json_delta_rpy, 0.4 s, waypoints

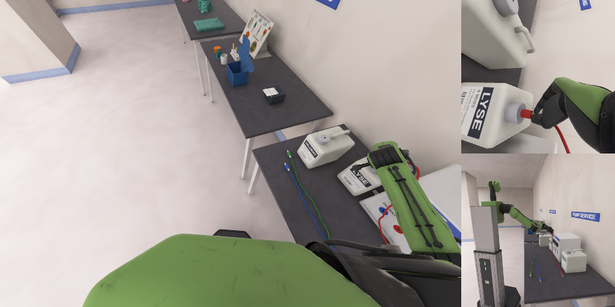R 466 -602 240, -13 -73 -67, 98 -20 3, 0, tips 16 38 124, 17 55 125, 7 44 67, -10 42 60. Base. Head 4 58. Camera 120 4 783, 53 4 -85, 7 -100 0

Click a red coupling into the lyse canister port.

{"arm": {"position": {"x": -0.7, "y": -0.2, "z": -4.1}, "grip": 0.14, "thumb": {"thumb_x": -1.2, "thumb_y": -11.1, "thumb_z": 0.0}, "index": {"index_x": -2.1, "index_y": 11.8, "index_z": 0.7}, "middle": {"middle_x": 0.0, "middle_y": -1.7, "middle_z": 5.1}, "ring": {"ring_x": 0.0, "ring_y": -1.6, "ring_z": 5.8}}}
